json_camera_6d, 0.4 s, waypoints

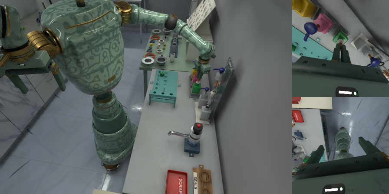R -328 -29 531, 2 69 72, -100 7 -4, 110. L 363 -136 1122, 2 69 72, 32 68 -66, 6. Base. Camera 880, -1 -69 -72
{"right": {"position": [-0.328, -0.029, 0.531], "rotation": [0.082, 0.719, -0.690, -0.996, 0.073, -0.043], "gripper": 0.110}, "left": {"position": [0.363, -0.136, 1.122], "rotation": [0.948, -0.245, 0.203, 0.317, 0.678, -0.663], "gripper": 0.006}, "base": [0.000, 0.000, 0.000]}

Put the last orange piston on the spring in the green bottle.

{"right": {"position": [-0.328, -0.028, 0.530], "rotation": [0.082, 0.719, -0.690, -0.996, 0.073, -0.042], "gripper": 0.110}, "left": {"position": [0.362, -0.125, 1.132], "rotation": [0.948, -0.251, 0.197, 0.317, 0.677, -0.665], "gripper": 0.000}, "base": [0.000, 0.000, 0.000]}
